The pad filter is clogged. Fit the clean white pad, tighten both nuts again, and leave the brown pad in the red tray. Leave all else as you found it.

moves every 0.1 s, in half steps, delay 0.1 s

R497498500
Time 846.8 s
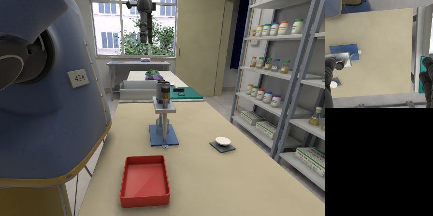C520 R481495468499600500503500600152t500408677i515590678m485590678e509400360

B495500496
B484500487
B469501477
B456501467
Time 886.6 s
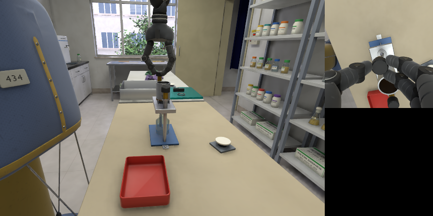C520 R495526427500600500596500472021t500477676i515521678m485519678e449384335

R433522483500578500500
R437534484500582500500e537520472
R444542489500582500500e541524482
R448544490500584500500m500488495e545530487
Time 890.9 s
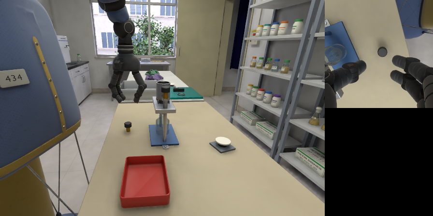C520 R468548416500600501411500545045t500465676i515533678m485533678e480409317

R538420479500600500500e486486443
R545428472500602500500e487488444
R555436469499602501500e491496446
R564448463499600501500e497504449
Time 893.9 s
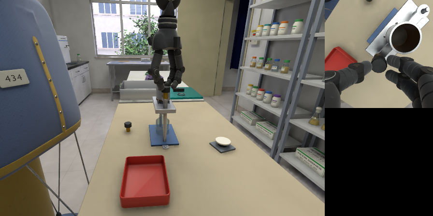C520 R505534394500600500571500570021t500477676i515521677m485521677e485418290

R501502504500454500500
R501502504500420500500e489484502
R501502504500406500500
R498502504500402500500e484478506
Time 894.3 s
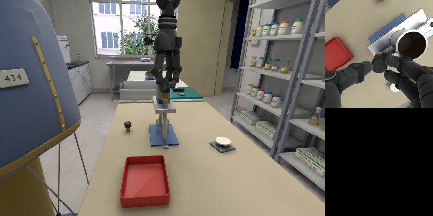C520 R505534394500600499536501593021t500477676i515521677m485521677e482415292

R498502504501402499500
R498502504501402499500e481478506
R500502503500402500500i500499500
R498502504500402500500
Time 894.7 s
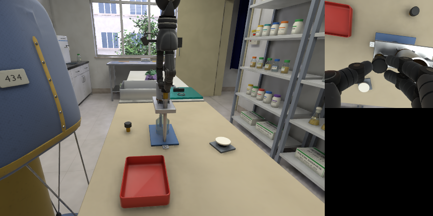C520 R505534394500600500464500593021t500478675i515521677m485521677e478409294

R498502504500402500500i500498500e482478510
R498502504500402500500
R496502504500400500500t500502500m500499500e480476513
R497502503500400500500
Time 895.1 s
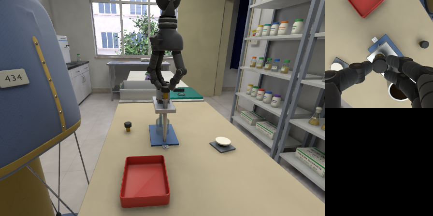C520 R505534394500600500410500544021t500478675i515522677m485521677e473403297

R497502503500402500500
R497502503500402500500e478478515
R497502503500402500500
R496502501500402500500e478478517
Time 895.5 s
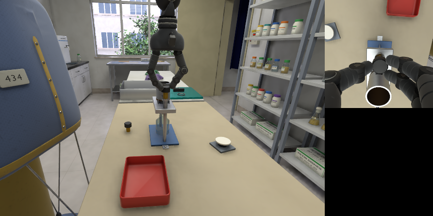C520 R505534395500600500404500472021t500478676i515522677m485521677e468398300

R497502500499402501500
R497502500499402501500
R499502501500402500500e476480521
R497502500500402500500
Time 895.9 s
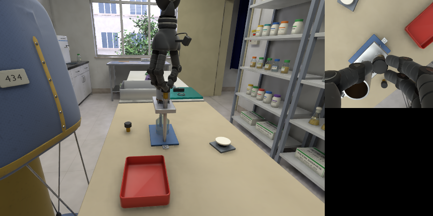C520 R505534395500600500448500414021t500478676i515521677m485521677e462392304

R497502500500402500500
R499502501499402501500e476480527
R497502500497402500500
R497502500499402499500
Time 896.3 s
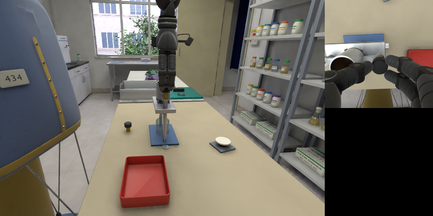C520 R505533395500600500520500402021t500477676i515521677m485521677e456387309

R499504499500402500500e476482527
R499502499499402501500
R500502500499402501500
R500504500500402500500e474484531
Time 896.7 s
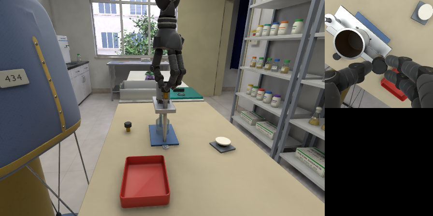C520 R505533395500600500581500441021t500477676i515520677m485521677e450383315

R500504500499422499500
R500502500499460499500
hold
R501504499500498500500
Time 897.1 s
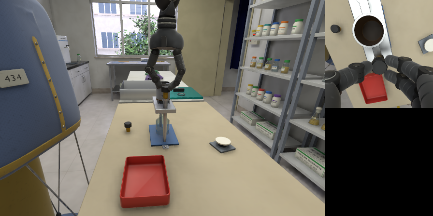C520 R505533395500600500598500482021t500476676i515520677m485521677e446381319

Rt500504499
hold
R500500500t500502500
R500496500t500501500
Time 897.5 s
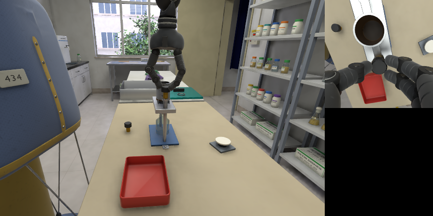C520 R505533395499600500598501483022t500476676i515520677m485521677e447381318

R500492500499506499500t500499500i500501500m500501500
R499488501499520499500t500497500i500503500m500503500
R499488501499544499500t500497499i500504500m500505500
R499492501500572500500t500497500i500505500
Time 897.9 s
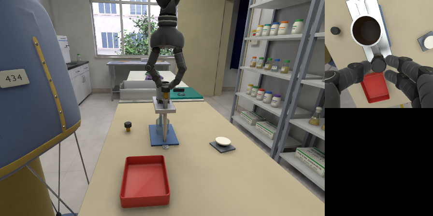C520 R505531394500600500594500466026t500473676i515522677m485523677e447381317

R499496501501592499500i500505500m500504500e528518472
R500498503500598500500i500504501m500502501
R498498504500600500500m500502501
R497500503500600500500e532522476
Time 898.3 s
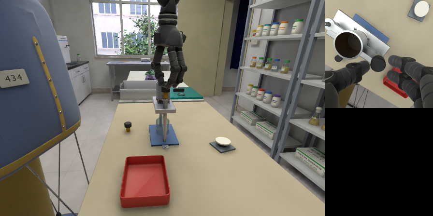C520 R505531394500600500547500412032t500472676i515527678m485527678e454386309

R497500503499598499500t500499500
R498498504499600499500
R498498504500600500500e529526476
R499498501500598500500
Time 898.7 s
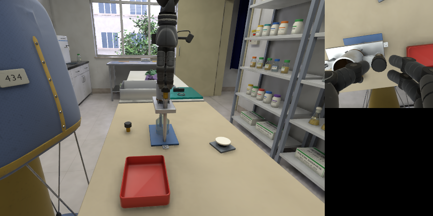C520 R505531394500600500473500404033t500471676i515527678m485527678e459390304

R497498503500598500500
R498498504500598500500e529526482
R500500503500596500500
R498498504499594499500
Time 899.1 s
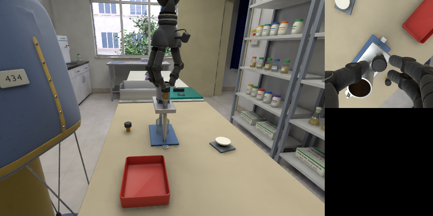C520 R505531394500600500415500448034t500471676i515527678m485527678e466396299

R497500503499594499500e525524488
R497498503500596500500
R499498501500596500500e525526486
R500498503500594500500
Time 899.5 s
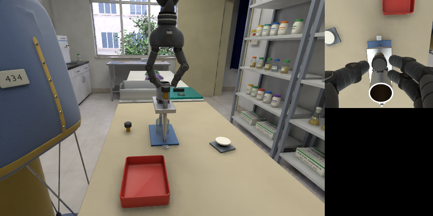C520 R505531394500600500402500518034t500471676i515527678m485527678e471401296

R498500504500594500500e525526488
R497500503500594500500
R499498501500594500500e523526490
R499498501500596500500
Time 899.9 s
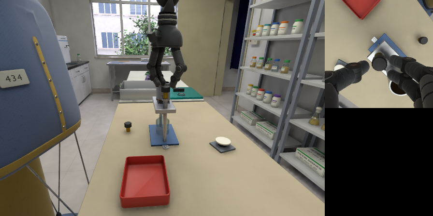C520 R505531394500600500438500579034t500471676i515527678m485527678e476407293

R497500503500596500500e522526491
R498500504500594500500
R498498504500594500500e520524492
R499498501500594500500
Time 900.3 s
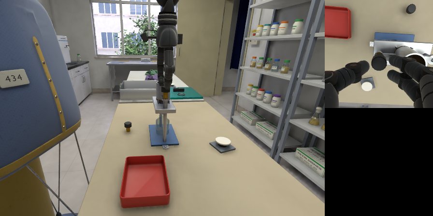C520 R505531395500600500507500600034t500471676i515527678m485527678e480412291

R499498501500594500500e519524491
R498500504500596500500
R498498504500580500500
R497498503500542500500e507512496
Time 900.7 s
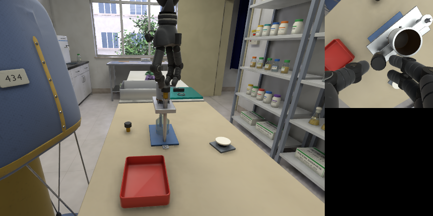C520 R505531394500600500568500573034t500471676i515527678m485527678e484417290

R499498501
hold
hold
hold
hold
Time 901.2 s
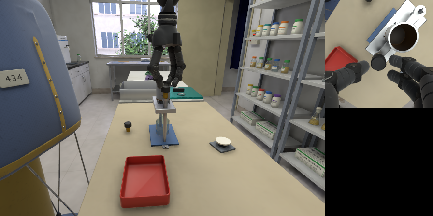C520 R505531394500600500572500570034t500471676i515527678m485527678e484417290

R497498503
hold
hold
R497508503t500502500i500497500m500497500
R497516503t500504500i500495500m500495500
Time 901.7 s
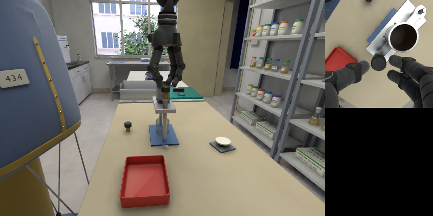C520 R505532394500600500572500570033t500471676i515527678m485527678e484418290

R500512503i500495500m500495500
R500506503t500504500i500495500m500495500
R497502503500498500500t500501500i500499500m500499500
R497500503500488500500t500506498i500496498m500495498
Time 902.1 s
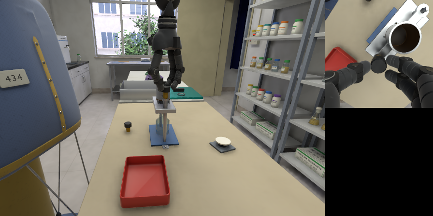C520 R505534394500600500571500570025t500474676i515522678m485522678e485419290

R498500504500454500500t500515495i500490496m500489496e491490502
R500500503500420500500t500524490i500483493m500483493
R500498503500406500500t500525489i500483493m500483493e484478506
R500498503500402500500t500525489i500483494m500482493
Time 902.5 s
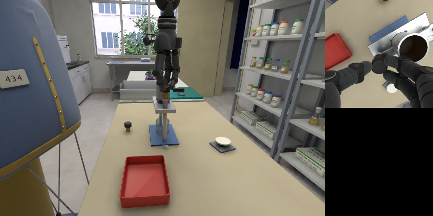C520 R504534394500600500528500596019t500477675i515519676m485519677e482415291

R498498504499402499500e483476508
R498498504499402499500
R498498504500402500500t500524490e481476509
R498498504500402500500t500524490i500484494m500483494
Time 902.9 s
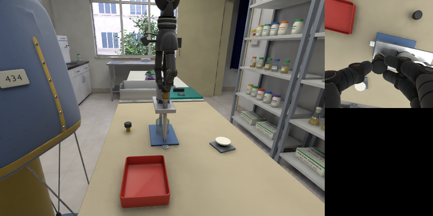C520 R505534394500600500456500590019t500477675i515519677m485519677e478410293

R498498504500402500500e481476509
R498498504500404500500
R497500503500404500500t500522491i500485495m500484494e481478512
R497500503500404500500
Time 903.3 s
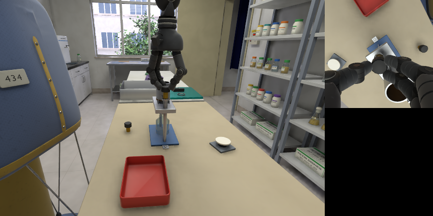C520 R505534394500600500407500536019t500477676i515519677m485519677e474404296

R497500503500404500500t500521491i500486495m500485494
R497500503500402500500e478476515
R497500503499402499500
R497500503499404499500t500521492i500487495m500486495
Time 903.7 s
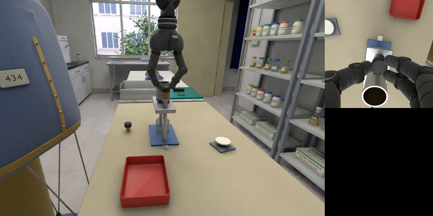C520 R505534395500600500407500463019t500477676i515519677m485519677e468398300

R499500501500404500500e477480516
R499500501500404500500
R499500501500404500500
R499500501499404501500e478478520
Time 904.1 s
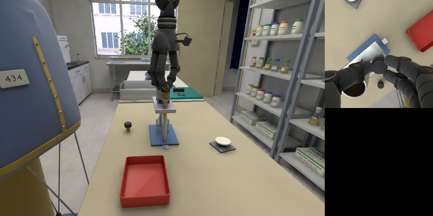C520 R505534395500600500456500410019t500477676i515519677m485519677e463393303

R499500501500404500500
R499500501500402500500t500520492e475478523
R499500501500402500500
R499500501499404499500t500519493i500487496m500486495
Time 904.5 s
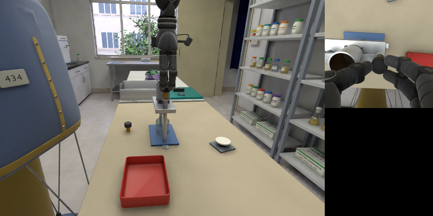C520 R504534395500600500529500404019t500477676i515519677m485519677e457388309

R500500500500404500500e475480526
R500500500500404500500i500488496
R499502501500404500500t500519492m500487495
R500502503500404500500e474484531
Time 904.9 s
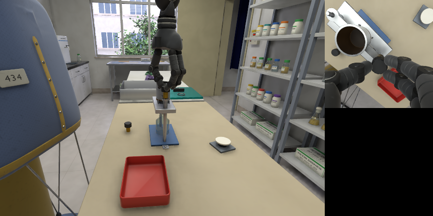C520 R504533394500600500586500448019t500477676i515519677m485519677e451384314

R500502503500422500500
R500500503499460499500
hold
R500502503500500500500
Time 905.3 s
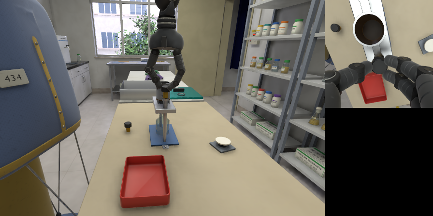C520 R504533394500600500598500482019t500477676i515519677m485519677e447381318

hold
R500498503t500510497i500494498m500493498
R500494503t500501500i500499500m500499500
R500488503500508500500t500499500i500501500m500501500
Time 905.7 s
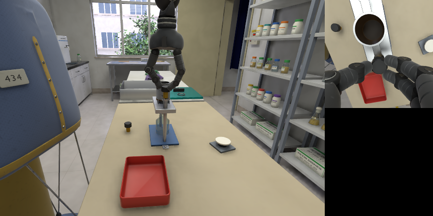C520 R505533394500600500598500482021t500476676i515519677m485519678e447381318

R500484503500522500500t500498500i500503500m500503500
R499488501500544500500t500496500i500504500m500504500
R497494503500572500500i500507500m500507500
R498498504499592499500e529518476
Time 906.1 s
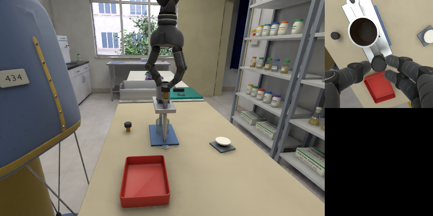C520 R504531394500600500587500451027t500473676i515523677m485523678e449383313

R500498503499600499500m500504500
R497498503500600500500t500499500i500502500e531522475
R499498501500598500500i500502501
R499498501500598500500
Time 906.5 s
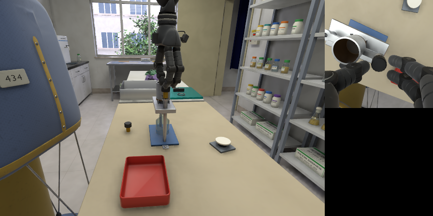C520 R505531394500600500529500404033t500471676i515527677m485527678e456387308

R500498503500600500500e529524479
R500500503500600500500
R498498504499598499500
R497498503499598499500e528524483
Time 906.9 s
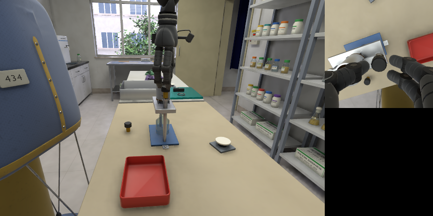C520 R505531394500600500455500411033t500471676i515528678m485527678e462393302

R497498503500600500500
R497500503500600500500e528526483
R500500503500598500500
R498498504500596500500e526526487
